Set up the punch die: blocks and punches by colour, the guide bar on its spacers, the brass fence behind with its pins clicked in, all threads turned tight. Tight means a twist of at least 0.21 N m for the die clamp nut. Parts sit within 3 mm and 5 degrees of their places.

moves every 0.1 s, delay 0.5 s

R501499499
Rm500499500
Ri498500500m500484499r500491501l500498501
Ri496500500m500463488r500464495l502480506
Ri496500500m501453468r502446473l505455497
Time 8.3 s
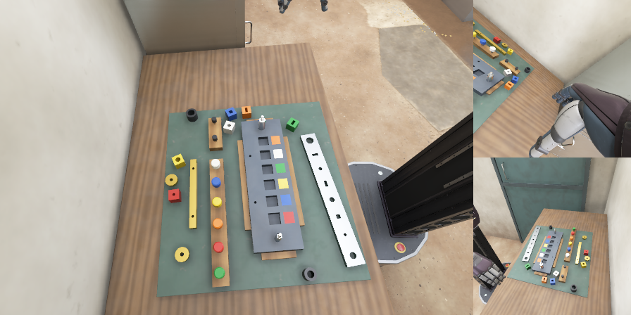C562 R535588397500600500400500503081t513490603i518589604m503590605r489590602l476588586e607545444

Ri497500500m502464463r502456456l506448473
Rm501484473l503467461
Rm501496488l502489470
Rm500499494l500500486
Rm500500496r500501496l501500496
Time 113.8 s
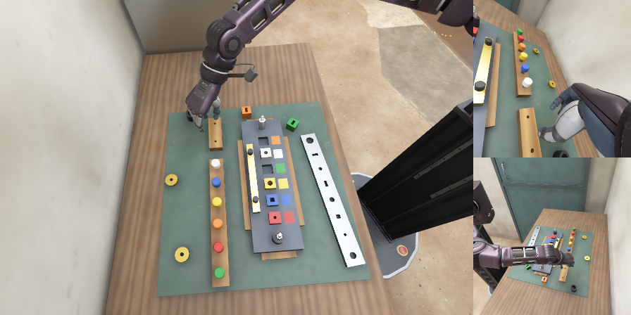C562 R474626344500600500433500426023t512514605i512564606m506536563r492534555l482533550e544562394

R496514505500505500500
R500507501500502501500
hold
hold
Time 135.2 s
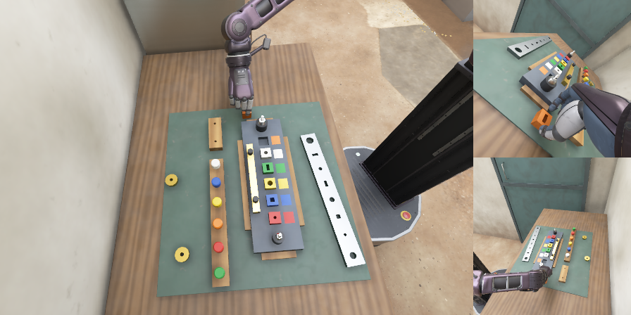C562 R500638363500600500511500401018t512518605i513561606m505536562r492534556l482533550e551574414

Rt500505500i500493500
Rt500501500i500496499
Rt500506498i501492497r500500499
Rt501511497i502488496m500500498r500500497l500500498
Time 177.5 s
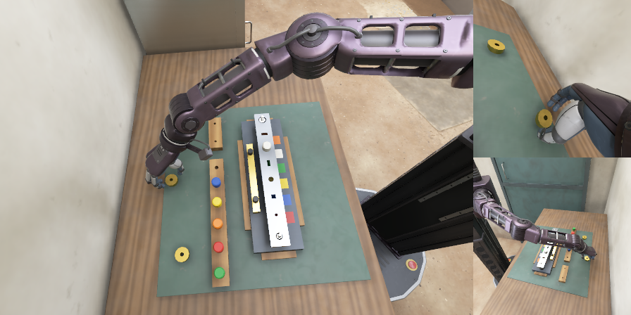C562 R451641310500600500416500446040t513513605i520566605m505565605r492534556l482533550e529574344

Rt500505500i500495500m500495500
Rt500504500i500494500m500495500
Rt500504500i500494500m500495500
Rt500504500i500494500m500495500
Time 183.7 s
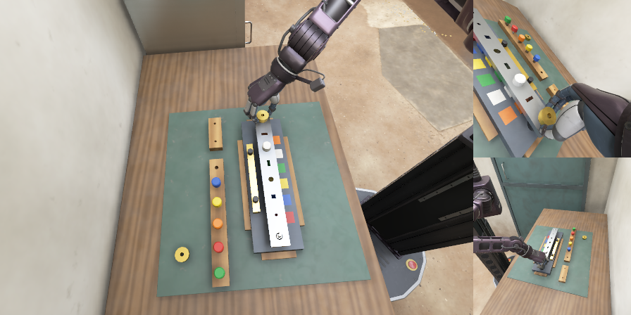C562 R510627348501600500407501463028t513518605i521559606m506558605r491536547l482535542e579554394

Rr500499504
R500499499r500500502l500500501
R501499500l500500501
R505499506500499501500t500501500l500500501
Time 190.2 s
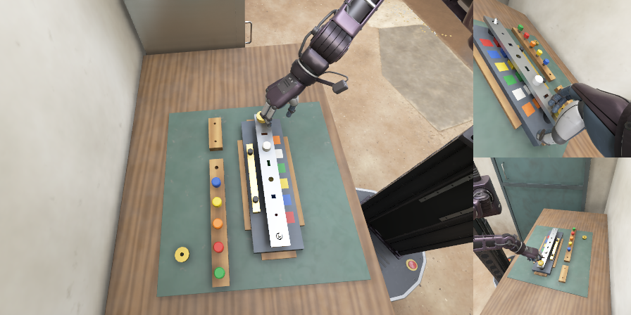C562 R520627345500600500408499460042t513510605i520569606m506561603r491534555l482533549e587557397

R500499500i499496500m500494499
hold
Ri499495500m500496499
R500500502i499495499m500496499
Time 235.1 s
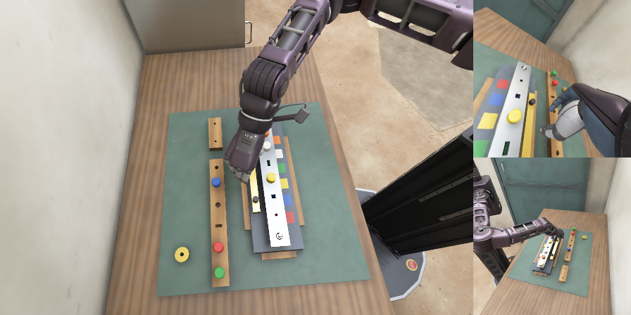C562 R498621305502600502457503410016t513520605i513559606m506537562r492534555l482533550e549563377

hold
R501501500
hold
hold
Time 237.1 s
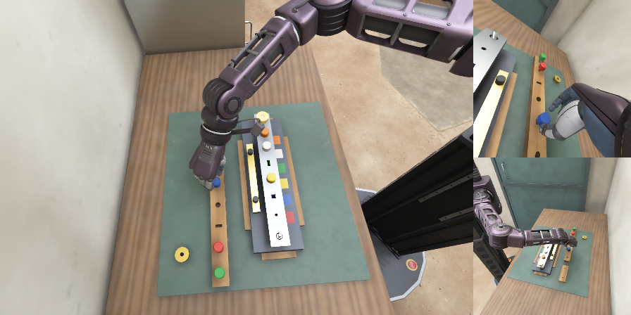C562 R481633306500600500456500410016t513520605i513559606m506537562r492534555l482533550e539567365

Rt500505500i500494500
Rt500501500
Rt501505498i501494498
Rt501510497i502490497m500500498r500500498l500500498
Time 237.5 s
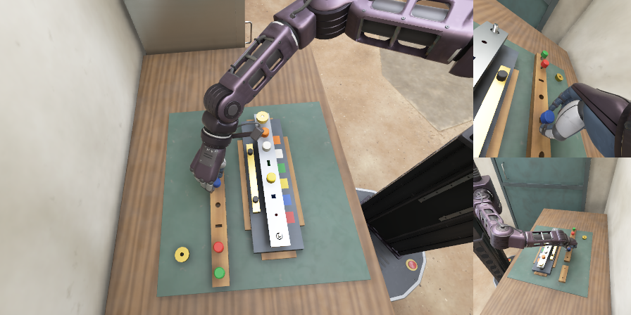C562 R481635306500600500456500410016t513520605i513559606m506537562r492534555l482533550e539568364

Rt501513496i502488496m500500497
R501497500r500500497
R501493500i501488496m500500497l500500498
R501487499r500500498
R503483499t501510498i502490497m500500497r500500498l501500498
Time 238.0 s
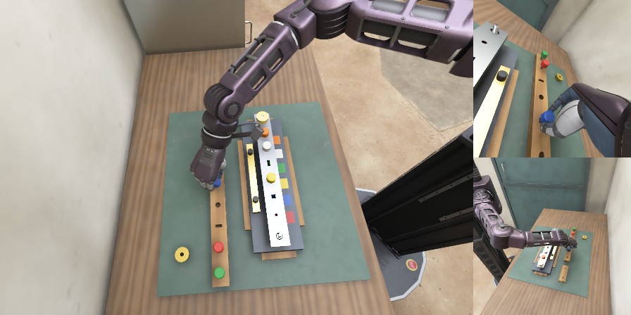C562 R481635306500600500456500410010t513523605i513554606m506537562r492534555l482533550e539568364

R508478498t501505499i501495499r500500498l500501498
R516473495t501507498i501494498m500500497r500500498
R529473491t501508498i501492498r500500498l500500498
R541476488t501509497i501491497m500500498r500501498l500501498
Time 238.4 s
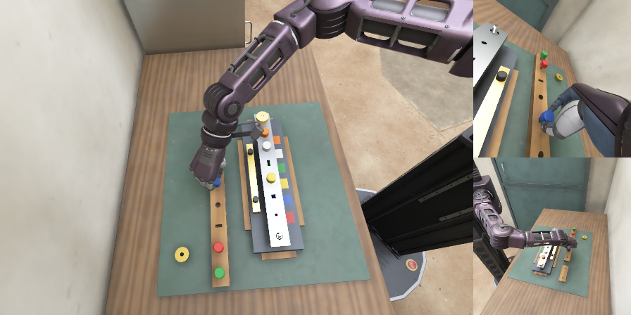C562 R481634306500600500456500410009t513524604i513554605m506537559r492534552l482533547e539568365

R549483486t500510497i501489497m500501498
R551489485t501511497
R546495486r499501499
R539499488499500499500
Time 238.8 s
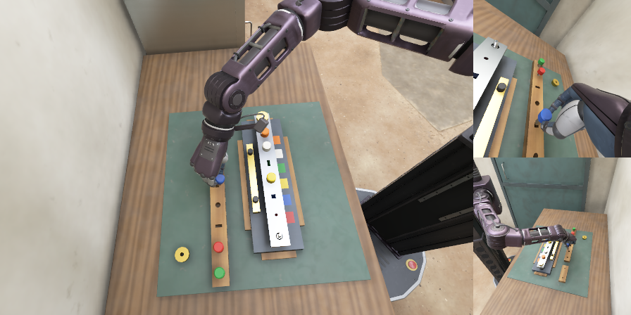C562 R483626305500600500456500410008t513525604i513553605m506537556r492534550l482534545e541565368

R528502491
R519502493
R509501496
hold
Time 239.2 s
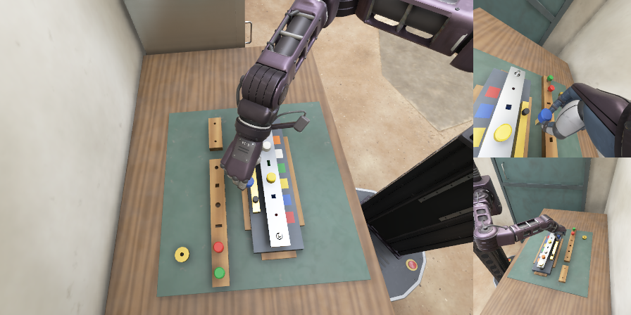C562 R501619299499600500456500410007t513525604i513552605m506538553r492535548l482535543e547563375

hold
hold
hold
hold
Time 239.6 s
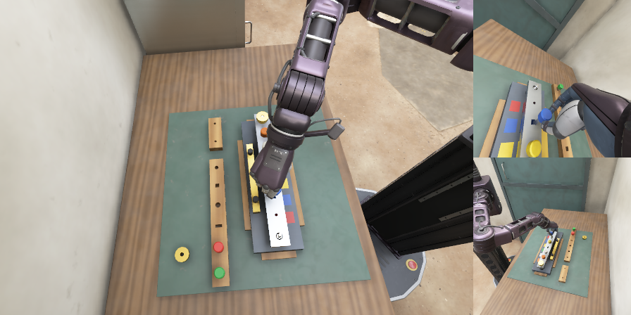C562 R513619295500600500456500410007t513525604i513552605m506538553r491535547l482535543e549563377

R501500499
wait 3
R499500500498498496500
R497500501496496493500
R495500502494496491500
R495500502494496492500
R497501501496498495500
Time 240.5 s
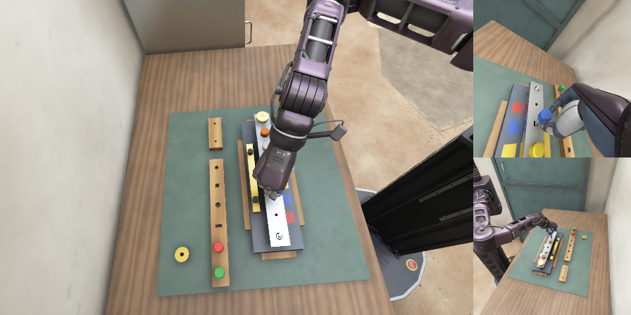C562 R514619295500600499456500410007t513525604i513552605m506538553r491535547l482535543e548563377

R500503499499499498500
R501504499
R501504499
R501505499
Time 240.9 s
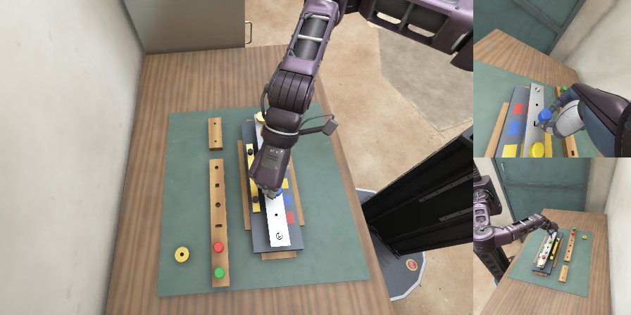C562 R513619295509599495460498409007t513526604i513553605m506538553r491535547l482535543e548564377

R501507499
R501509500
R501510500
R501509499
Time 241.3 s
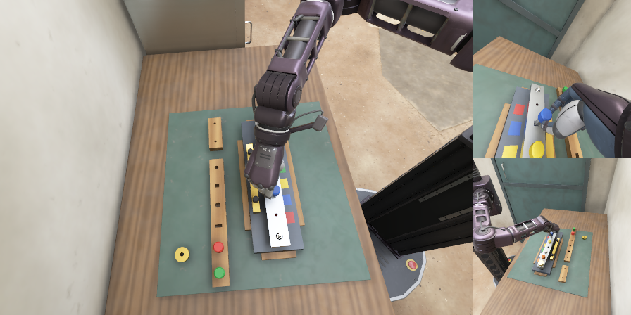C562 R512621295513599491462497408007t513526604i513553605m506538553r491535547l482535543e548564376

R501507499
R501505499t500508498i502490497r500501499
R501504499t500504499i501494498r500501500
R501504499t500503499i501495498m500499501r500500501l500499501
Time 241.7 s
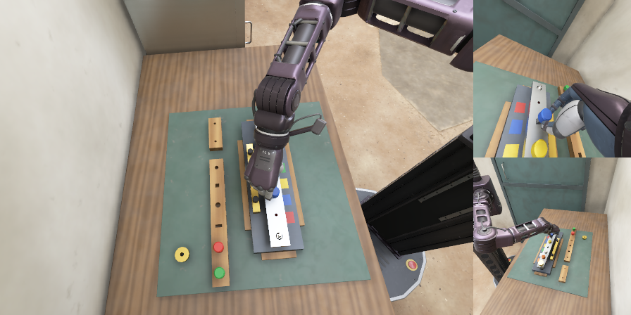C562 R512624295513599491462497408007t513526604i513552605m506538553r491535547l482535543e548564376

R501503500t500504499m500499502r500499502
R501502500t500505499i500496499l500499502
Rm500500502
hold
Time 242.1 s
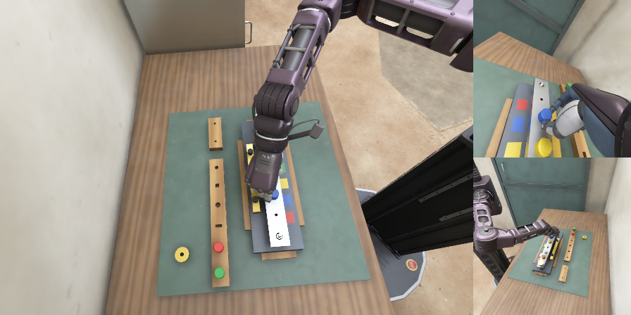C562 R512627295513599491462497408007t513525604i513552605m506538553r491536547l482535543e547565375

hold
Rt500502499i500497499
Rt500499500i500499500m500500499
Rt500498500i500502500
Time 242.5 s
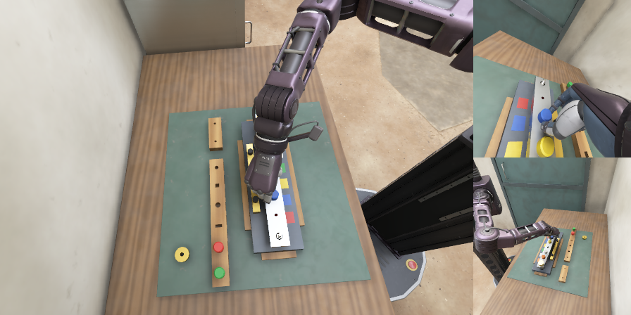C562 R512628295513599491461497408008t513524604i513552605m506537554r491535549l482534544e547565375

Rt500497500i500503500
hold
Ri500503500m500500501r500500501
Rm500499504r500500502l500500501
Rm499499506r500500503
Rm499500505r500500503l500500501
Rt500499501m500500502l500500501
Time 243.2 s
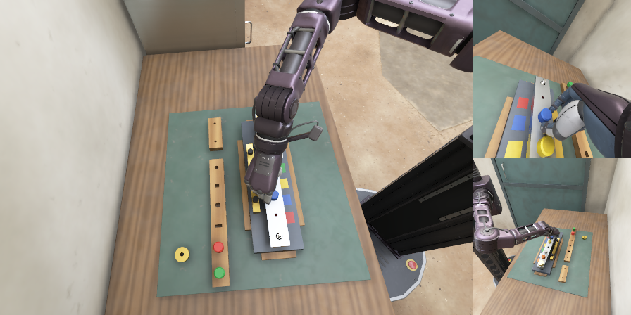C562 R512628295513599491461497408011t512522604i513555605m506537555r491535549l481534545e547565375

R501498499m500500502r500500502l500500501
R501495499m500500502l500500501
R501491499l501500501
R501487499r500500501l501500501
R499486497t500499500i500501500l500500501
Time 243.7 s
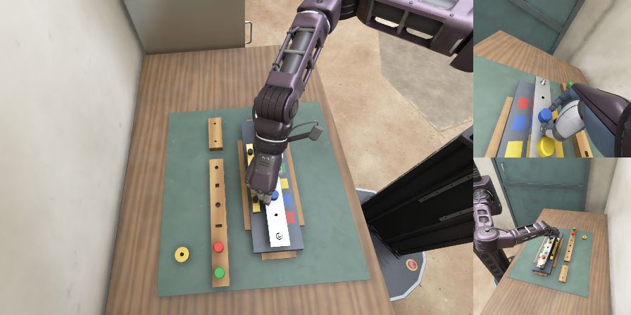C562 R512628295513599491461497408013t512521604i513558605m505536560r491535552l481534546e547565375

R496488493r500499501l500500501
R492491485501500501500l500500501e489496489
R487493477501501502500e483495482
R481496468502501503500
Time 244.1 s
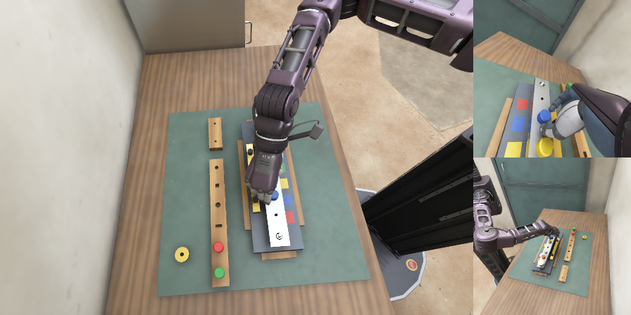C562 R513627295513599491462497408014t512520605i513558605m505536562r491535554l481534547e547565375

R476498461502502504500
R474500457503502504500
R473501456503502505500
R474503456503502505500
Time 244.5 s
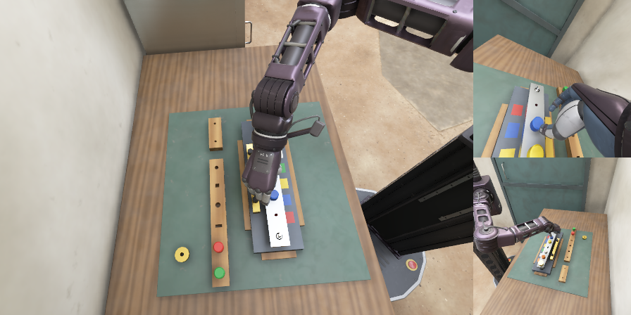C562 R511622293513599492461497408016t512520605i513559605m505536562r491534555l482534548e546564374

R474505457502502505500
R477509461502502504500e487502455
R480513467502501504500
R486515478501501503500
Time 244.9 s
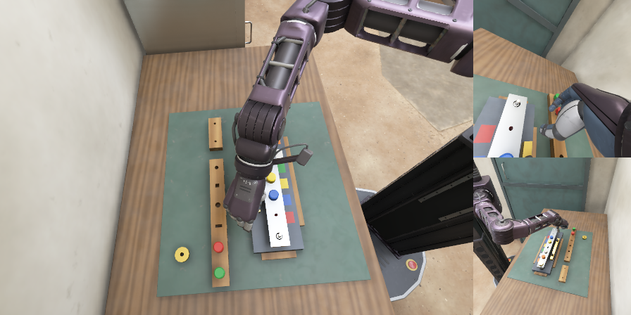C562 R501621279509599495460499409016t512520605i513559605m505536562r491534555l482534549e535563360

R493516488500501502500
R498513496
R501506499500500501500
hold
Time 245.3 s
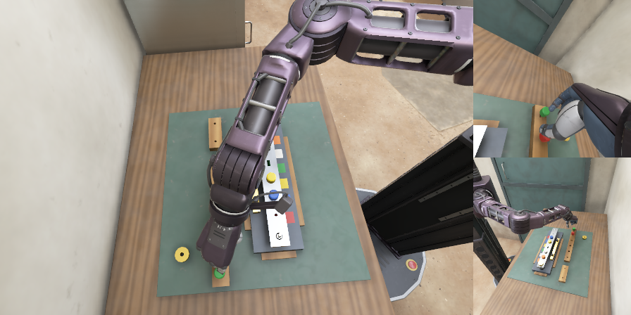C562 R489623262503600499457500410016t512520605i513559605m505536562r491534555l482534549e527564341

hold
hold
hold
hold
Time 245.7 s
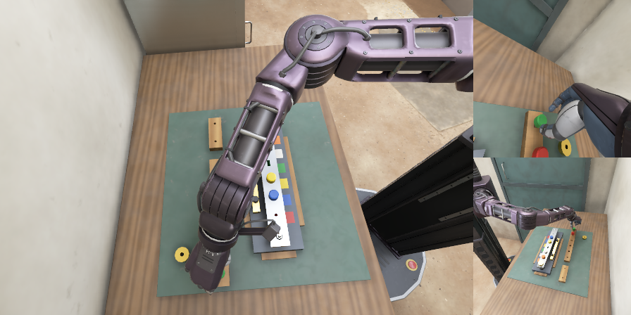C562 R484629256501600500456500410016t512520605i513559605m505536562r491534555l482534549e526567332

R502499501
hold
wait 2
R501502499
R500507499500500501500
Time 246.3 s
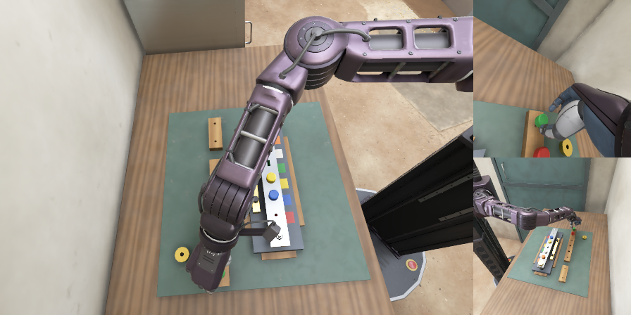C562 R484630256500600500457500410016t512520605i513559605m505536562r491534555l482534549e526567332

R501512499
R501513500
R501509500
R501503500
hold
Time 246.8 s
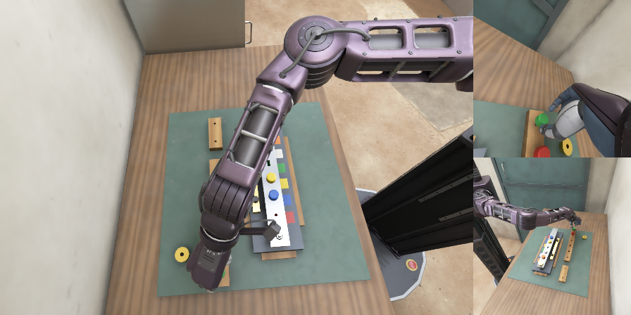C562 R485630256500600500457500410016t512520605i513559605m505536562r491534555l482534549e526567332

Rt501507500i500495500l501499501
hold
Rt500506500i500495500
Rt500502499i500499499
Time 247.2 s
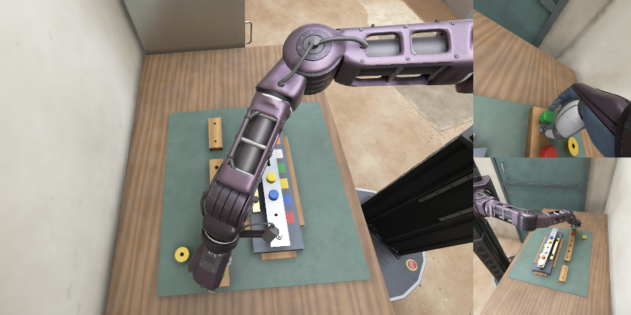C562 R484635256500600500457500410016t512520605i513559605m505536562r491534555l482534549e526570331

Rt500506498i500494498
Rt501511497i501490497m500500498r500500498l500500498
Rt501513496i502488497m500500497
R502496500i502488497r500500497
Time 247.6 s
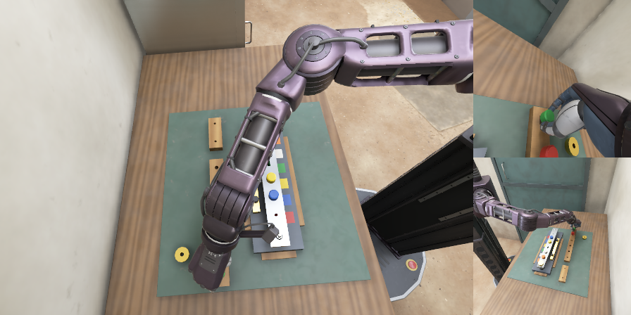C562 R484635256500600500457500410010t513524605i513556606m505536562r491534555l482533550e526570331

R502492500m500500497l501500498
R501487500t501511497r500500498
R501483500m500500497r500500498l501501498
R503477504
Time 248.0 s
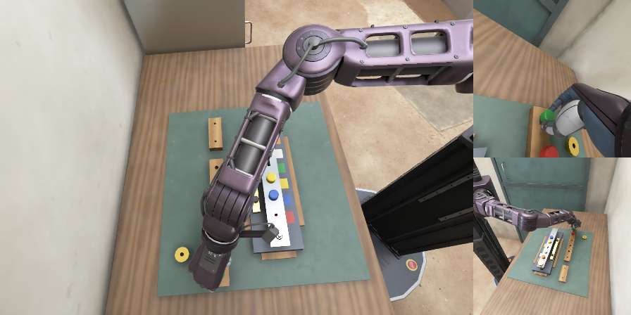C562 R484635256500600500457500410008t513525604i513555605m505536561r492534554l482533549e526570331

R506472510m500500497r500500498l500500498
R511468521e504481528
R516469532m500500498r500500498l500500498
R520473541
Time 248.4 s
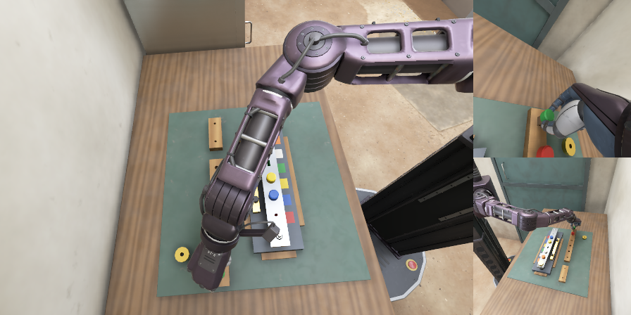C562 R484632256500600500457500410007t513526604i513555605m505537558r492534552l483533546e526569332

R522478546
R522483548m500501499r500501499l500501499
R523488549
R524494550
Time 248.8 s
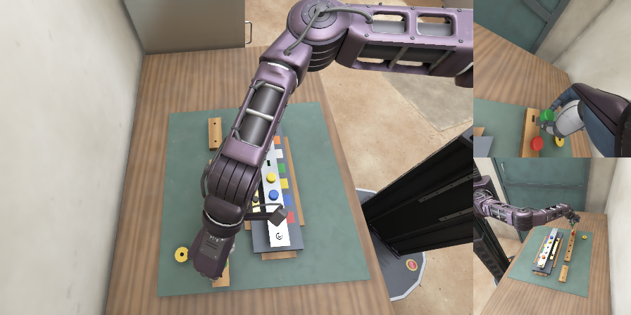C562 R487621262499600500456500410008t513526604i513555605m505537555r492534550l482533544e527563339

R524498551
R524502551r500501499
R523506550
R521511545
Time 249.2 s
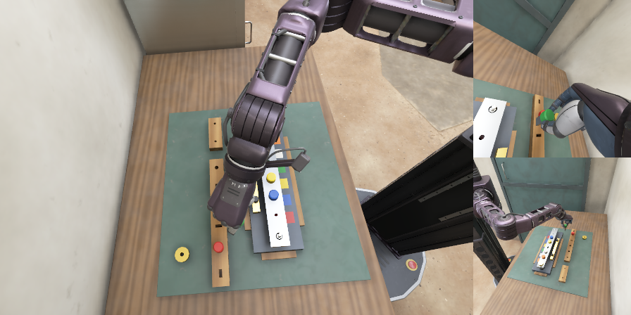C562 R496612281499600500456499410008t513526604i513555605m505537554r492534548l482534543e534560358

R517513537e533507525
R512514525e524507516
R507513515
R503508506
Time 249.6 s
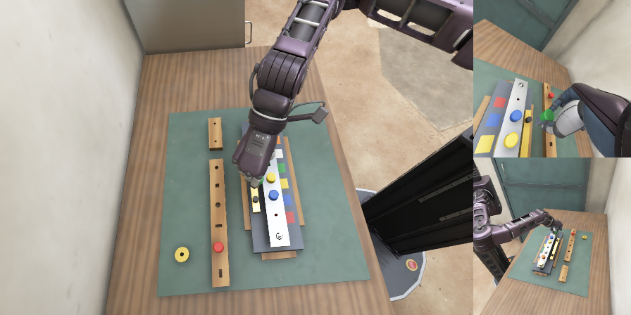C562 R506612301499600500456499410008t513526604i513555605m505538553r492535547l482535543e548562376

R501504501
hold
hold
hold
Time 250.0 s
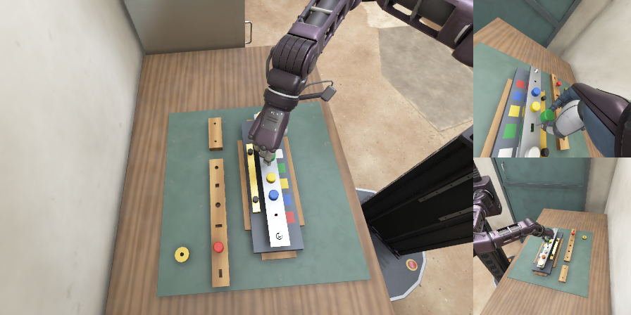C562 R513617315499600499457499410008t513526604i513555605m505538553r492535547l482535543e562564387

hold
hold
hold
R500500498
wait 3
R501499501499498500500
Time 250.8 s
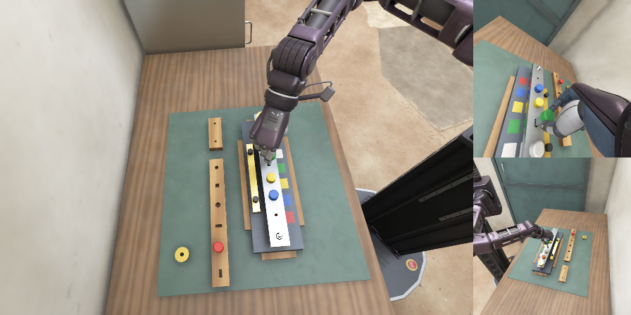C562 R513619316500600500457500410008t513526604i513555605m505538553r492535547l482535543e563565388

R500500502498497500500
R500502501498498500500
R500504500
R500504499
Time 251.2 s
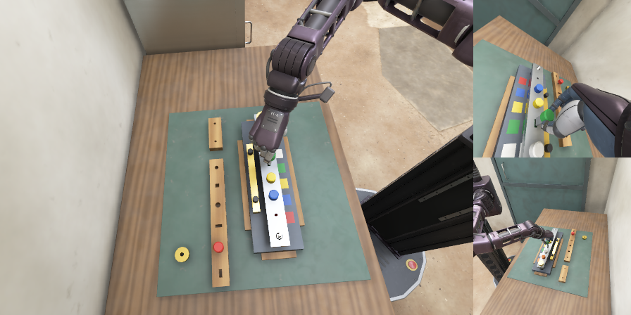C562 R513619315499600500457500410008t513526604i513555605m505538553r492535547l482535543e563565388

R500504499
R501505499
R501506499
R501508499
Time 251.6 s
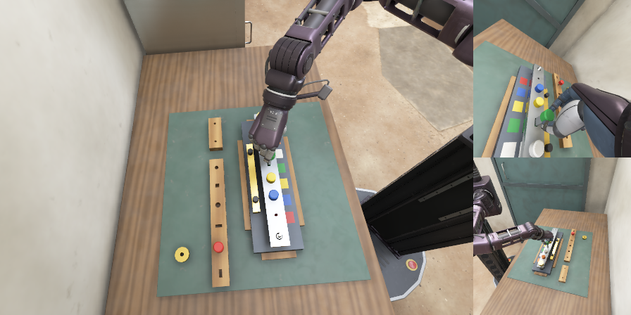C562 R513620316500600498459498409008t513526604i513555605m505538553r492535547l482535543e564565388

R501509499
R501509499
R501508499
R501506499
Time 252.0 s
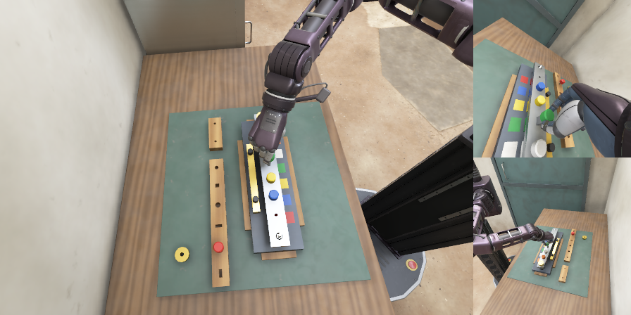C562 R513622316500600498459498409008t513526604i513555605m505538553r492535547l482535543e563565388

R500504499
R500504499
R501503499
hold
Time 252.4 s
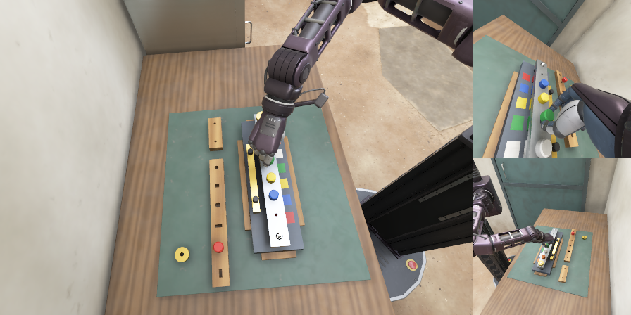C562 R513626316500600498459498409008t513526604i513555605m505538553r492535547l482535543e563565387

R501500499
hold
hold
Rt500506499i501494499
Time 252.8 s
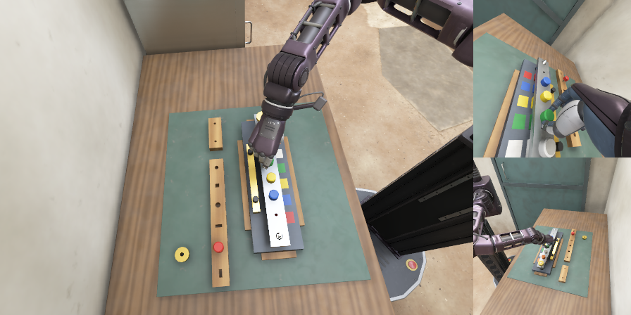C562 R512628316500600498459498409008t513526604i513555605m505538553r492535547l482535543e562565387

Rt499500500i500499500
Rt500498500i500502500
Rt500497500i500503500
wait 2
Rt500498500i500499500m500499504r500500503l500500502
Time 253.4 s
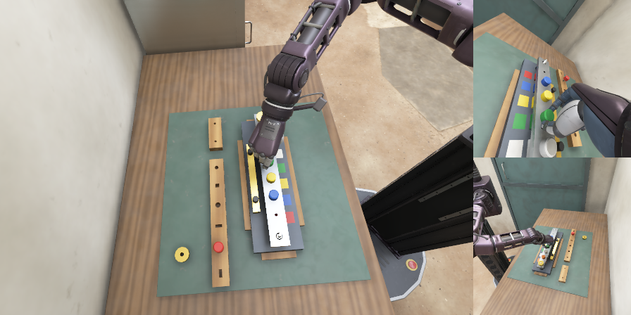C562 R513628316500600498459498409008t513525604i513555605m505538553r492535547l482535543e562565387

Ri500499500m500500505r500499503l500499502
Rm500500505r500499506l500498505
Rm500500505l500499503
R501498499m500499503
R501496499m500499503r500500502l500500501
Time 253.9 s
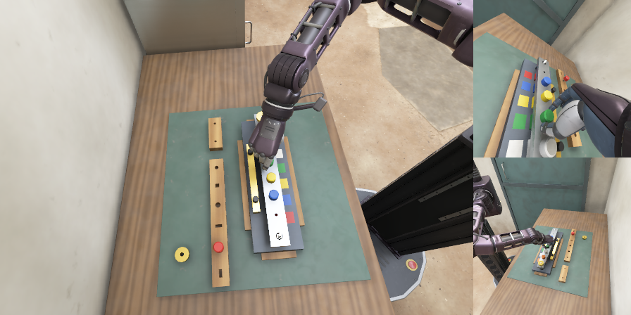C562 R513628316500600498459498409013t512522605i513558606m505538553r492535547l482535543e562565387

R500492499m500500502l500500501
R500488499r500500502
R501486499l501500502
R501488499
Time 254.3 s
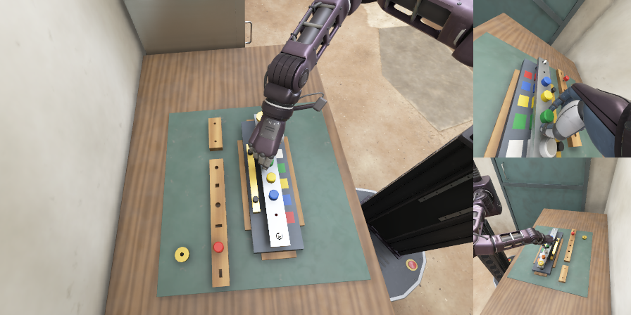C562 R513628316500600498459498409014t512521605i513558606m506537559r492534553l482533547e562565387

R501491499
Rl500500501
hold
hold
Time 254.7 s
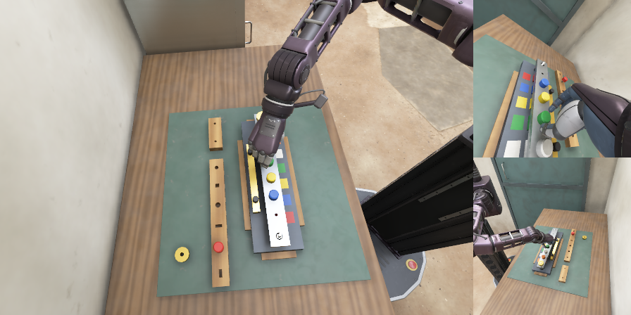C562 R512625316500600498459498409014t512521605i513558606m506536562r492534555l482533548e563565387

Rt500499500i500502500m500500501
Rt500492501i501510501m499501510
Rt500482501i503520501m498508527
Rt500474499i505526499m498531539
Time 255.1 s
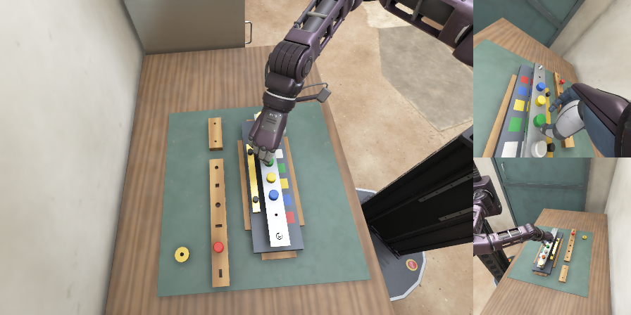C562 R513621316500600498459498409014t512521605i513558606m506536562r492534556l482533550e563564388

Rt501476498i505520498m500549532
Ri504512497m501541515
Rm502527502
hold
Rt500499500i501501500
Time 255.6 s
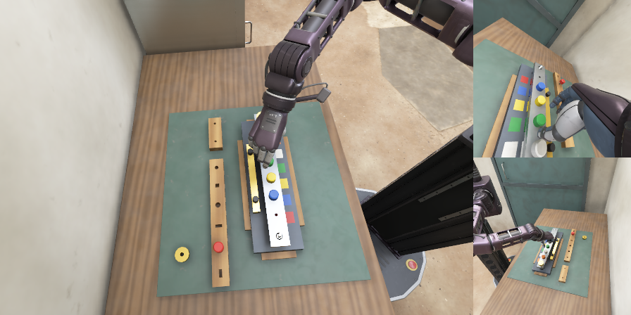C562 R513622316500600498459498409034t512509606i515572607m504539581r492534556l482533550e563564388

hold
hold
R497499495t500510501i500484501m500489500
R492498490t500513501m500487500
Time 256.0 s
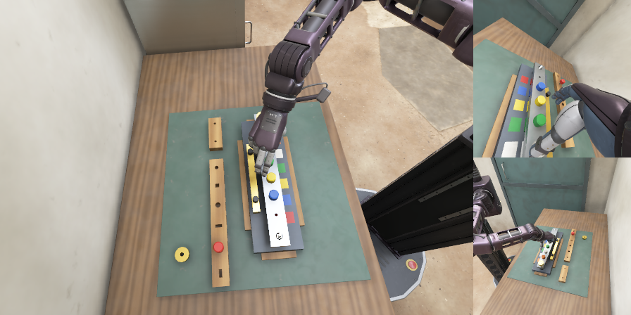C562 R513622316500600498459498409081t513490603i519588604m505587605r492534556l482533550e563564388

R486498482500501500500t500512501i500487500m500488500
R480498476500503500500i500489500m500488500
R473499469501504500500t500503499i500494500m500488500
R468500464501504500500t500503498i500495500m500495500
R466501461501505500500t500508499i500498500m500495500e464495463
